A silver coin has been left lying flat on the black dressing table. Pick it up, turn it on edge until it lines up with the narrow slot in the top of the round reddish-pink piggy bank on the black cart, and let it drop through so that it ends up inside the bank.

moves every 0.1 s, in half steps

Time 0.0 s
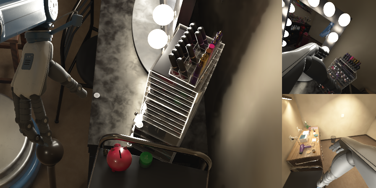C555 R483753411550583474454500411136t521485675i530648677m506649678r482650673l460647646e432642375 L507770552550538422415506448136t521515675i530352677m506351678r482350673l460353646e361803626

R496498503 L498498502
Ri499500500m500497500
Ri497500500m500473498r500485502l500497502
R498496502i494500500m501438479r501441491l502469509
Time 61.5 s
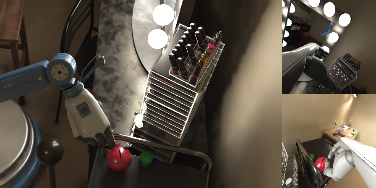C555 R518825439540591505535489407005t524547655i525583657m509563591r486560582l470559574e375806441 L507770552550538422415506448136t521515675i530352677m506351678r482350673l460353646e361803626

R509538470518522497500e515502503
R505534485512518498500e515498483
R505522491508514499500e513496483
R501514496504508499500
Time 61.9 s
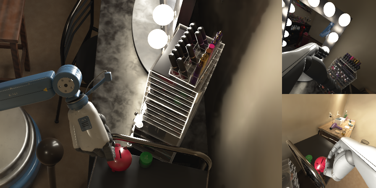C555 R520832435543590509523499403005t524547655i525583657m509563591r486560582l470559574e377805440 L507770552550538422415506448136t521515675i530352677m506351678r482350673l460353646e361803626

hold
R498500502t501504498i501496498m500500501
R496498503500500500500t501503498i501497498m500499503r499499502l500499502
hold
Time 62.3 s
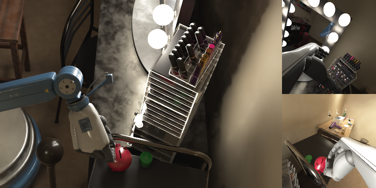C555 R521833435543590509522500402005t524547655i526583657m509563593r486560582l470559575e377805440 L507770552550538422415506448136t521515675i530352677m506351678r482350673l460353646e361803626

Rm500500503r500499503l501499503
Rm500500502l501499502
hold
R502502498
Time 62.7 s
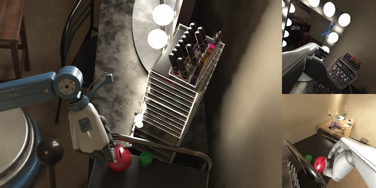C555 R521833435543590509522500402005t524547655i526583657m509562596r486559585l470557577e377805440 L507770552550538422415506448136t521515675i530352677m506351678r482350673l460353646e361803626

R505512495
R507518495500498500500
R507520495
R505514495
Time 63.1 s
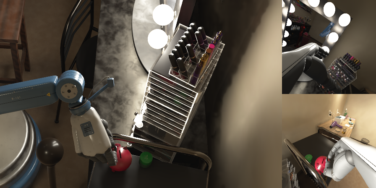C555 R523837434543590510523500403005t525547655i526583657m509562596r486559585l470557577e378805440 L507770552550538422415506448136t521515675i530352677m506351678r482350673l460353646e361803626

R504508497
R500502500
hold
hold
hold
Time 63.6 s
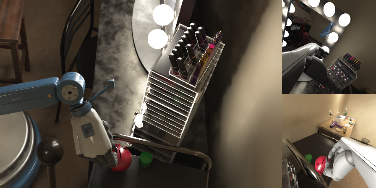C555 R523838434543590510522500403005t525547655i526583657m509562596r486559585l470557578e378805440 L507770552550538422415506448136t521515675i530352677m506351678r482350673l460353646e361803626

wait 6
R511500504
R524502508
R526504508
R515504505
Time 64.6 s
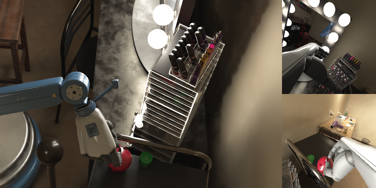C555 R527838435543590510523500403005t525547655i526583657m509562596r486559585l470557578e382806441 L507770552550538422415506448136t521515675i530352677m506351678r482350673l460353646e361803626

R504504501
hold
hold
hold
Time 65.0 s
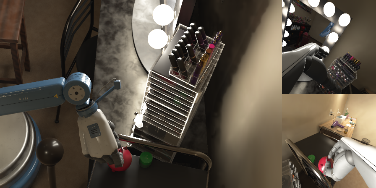C555 R528839435543590510523500403005t525547655i526583657m509562596r486559585l470557578e382806442 L507770552550538422415506448136t521515675i530352677m506351678r482350673l460353646e361803626

hold
hold
R498500502
R498502502
R498504500
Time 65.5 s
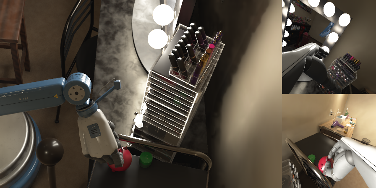C555 R528840435543590510523500403005t525547655i526583657m509562596r486559585l470557578e382806442 L507770552550538422415506448136t521515675i530352677m506351678r482350673l460353646e361803626

R498504500
R496504501
Re503500493
R498502500
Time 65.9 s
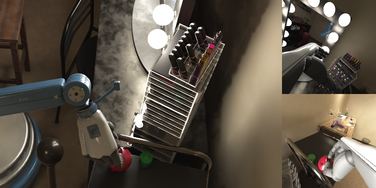C555 R527841435543590510522500403005t525547655i526583657m509562596r486559585l470557578e382806442 L507770552550538422415506448136t521515675i530352677m506351678r482350673l460353646e361803626

R498502500
R498504500
R496502501
hold
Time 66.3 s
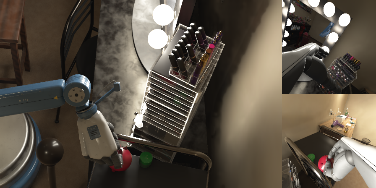C555 R527842435543590510522500403005t525547655i526583657m509562596r486559585l470557578e382806441 L507770552550538422415506448136t521515675i530352677m506351678r482350673l460353646e361803626

hold
hold
R498500500t500502499i500498499
Rt499500500i500499500
R498498500t500499500i500501500
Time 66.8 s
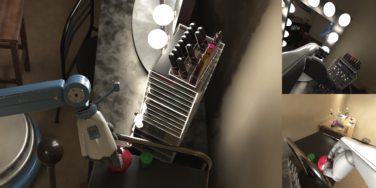C555 R527842435543590510522500403005t524547655i526583657m509562596r486559585l470557578e382806441 L507770552550538422415506448136t521515675i530352677m506351678r482350673l460353646e361803626

R498494500
R498490500t501498500i500502500
R498484500502500498500t500497500i499505500m500500503r500499503l500499502
R494468501501500494500t500494500i499508500m500499506r500498504
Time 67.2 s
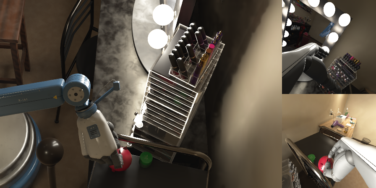C555 R527840435544589510523500403009t525544655i525587657m509562598r486558587l469556579e382806441 L507770552550538422415506448136t521515675i530352677m506351678r482350673l460353646e361803626

R488452502502500489500t499491500i498510499m500500507r500498505l500500502
R474434503502500487500t499489501i499510499m499500506r500499504l501500502e468498491
R460426503503500485500t498489505i498510501r500500503l501500502e455496488
R446428506503500483500t495490511i498510508r500500503l500500502e437494491
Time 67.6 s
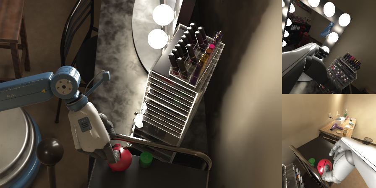C555 R522827435552585512522500403029t523531658i523600658m508562605r486557592l470556581e375805440 L507770552550538422415506448136t521515675i530352677m506351678r482350673l460353646e361803626

R436438505503500483500t496491515i498509513m500500501l500500503e424494495
R434452506503500483500t500495513i499509516e422492498
R442464506504500487500t502495510e429490498
R456480506503500491500t502497505i500503506l501499501e447490501
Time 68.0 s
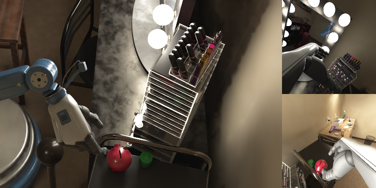C555 R510818436560579514522500403043t522522675i522611675m509562605r486557594l469556584e360804439 L507770552550538422415506448136t521515675i530352677m506351678r482350673l460353646e361803626

R472488505501500494500e465494500
R486496502t500499500e482498501
R494496501t500501499e496500499
Rt500499500
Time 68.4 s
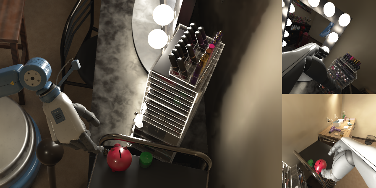C555 R508817436561578514522500403044t522522675i521612677m509562605r486557594l470555584e355803439 L507770552550538422415506448136t521515675i530352677m506351678r482350673l460353646e361803626

hold
Rt500499500
hold
hold
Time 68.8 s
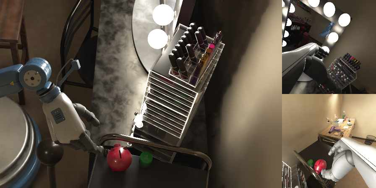C555 R508817436561578514522500403045t522521676i521612677m509562605r486557594l470555584e355803439 L507770552550538422415506448136t521515675i530352677m506351678r482350673l460353646e361803626

hold
hold
hold
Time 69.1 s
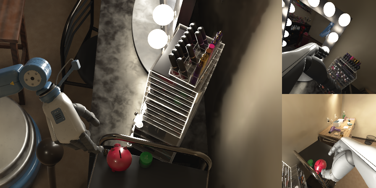C555 R508817436561578514522500403045t522521675i521612677m509562605r486557594l470555584e355803439 L507770552550538422415506448136t521515675i530352677m506351678r482350673l460353646e361803626

R498498500
done
